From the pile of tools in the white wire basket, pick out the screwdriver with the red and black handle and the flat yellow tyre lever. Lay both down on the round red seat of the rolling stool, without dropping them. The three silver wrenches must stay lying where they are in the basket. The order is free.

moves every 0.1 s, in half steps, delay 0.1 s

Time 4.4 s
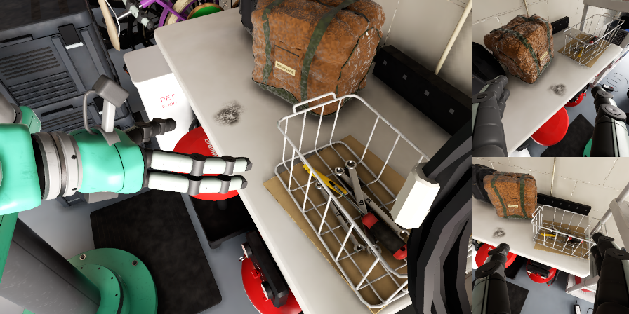C550 R482569316569548554568484428126t500425646i512574647m488574647e389493263 L449575434581557484472513405126t500575645i512426647m488426647e338505446

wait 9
R503500499498498499500
R517504501489492500500t500506500i500494500m500494500 L498500504
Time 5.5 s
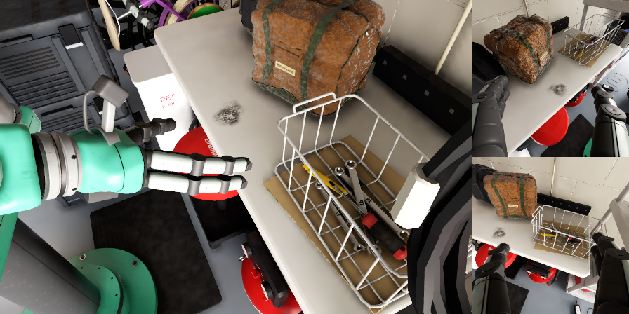C550 R482569316569548554568484428126t500425646i512574647m488574647e389493263 L449575434581557484472513405126t500575645i512426647m488426647e338505446

R536510503478486501500t500512500i500489500m500489500 L498500506500498500500
R551514507469478502500i500489500m500489500e566476570 L496500509
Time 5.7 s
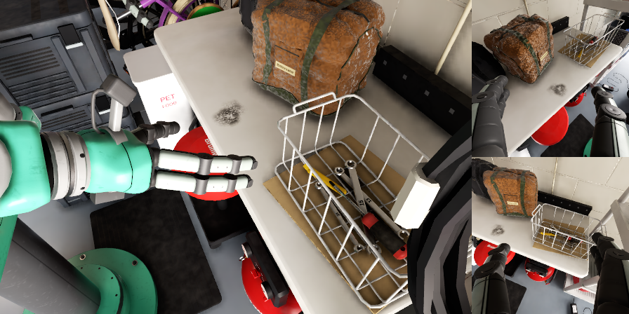C550 R484570316567551554570481432125t500428646i512570647m488570647e391492265 L449575434581557484472513405126t500575645i512426647m488426647e338505446

R563516506462474501500t500510499i500490499m500490499e577484579 L495500511500498500500
R567518507461470500500t500507500i500489500m500489500e581492590 L496500514500496500500
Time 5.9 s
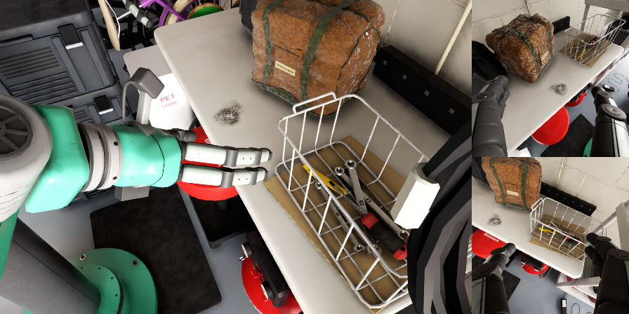C550 R490572317561559553577474441109t500436646i512563647m488563647e398489274 L449575435581557484473513405126t500575645i512426647m488426647e337505446

R568518508459470500500t500506500i500489500m500489500 L494500515500496500500
R570520509459470500500t500505500i500488500m500488500 L493500517500496500500
